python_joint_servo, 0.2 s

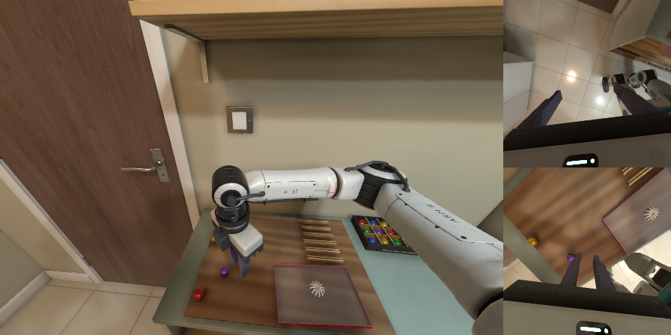R joints 82 29 -83 110 -97 98 -29, 401 -95 91, 1 -4 -100, -94 -33 1, 30. L joints 124 97 -100 131 -77 110 -143, 271 399 196, 0 0 -100, 0 -100 0, 128. Torso joints 336. Base. Head -21 30. Camera 154 -33 530, 81 -31 -50, -36 -93 0
right.servo_j([1.428, 0.507, -1.446, 1.920, -1.686, 1.708, -0.513])
right.gripper.move(0.030)
left.servo_j([2.166, 1.702, -1.749, 2.295, -1.345, 1.927, -2.500])
left.gripper.move(0.128)
torso.move(0.336)
base.move(0.000, 0.000, 0.000)
head.move(-0.367, 0.522)

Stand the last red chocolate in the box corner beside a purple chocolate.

right.servo_j([1.427, 0.358, -1.445, 1.822, -1.696, 1.692, -0.447])
head.move(-0.365, 0.523)
